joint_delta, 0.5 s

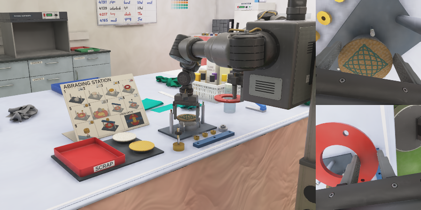R joints 103 31 -112 130 -71 -1 99, 407 -212 172, 0 0 -100, -100 6 0, 35. L joints 88 -12 -119 53 -65 15 96, 578 -19 75, 0 0 -100, 90 44 0, 104. Torso joints 787. Base. Camera -500 1137 596, 72 -64 -28, -67 -74 -2

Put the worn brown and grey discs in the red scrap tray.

R497497499499500494502488 L610568558627441529531488 T503 B500500500
